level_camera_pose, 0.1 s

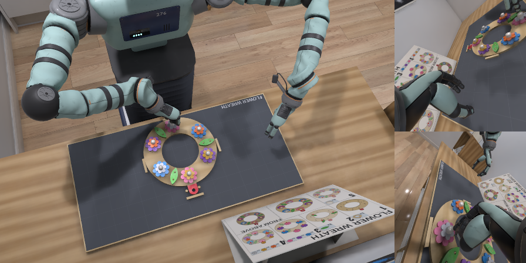R -41 1054 510, -1 100 0, 95 1 -30, 0, tips 18 37 67, 14 41 105, 5 37 62. L 303 1011 475, 0 100 0, 46 0 89, 40, tips 12 -13 105, 20 -66 105, 5 -66 105. Base. Camera 1128, 4 91 41, 100 -5 0
R490764378499600500595501470000t500500500i500500500m500500500 L576753369500600500546500589040t500500500i500500500m500500500 B500500500

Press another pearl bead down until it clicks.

R490766378500600500595500470000i500499500 L575753369500600500546500589040
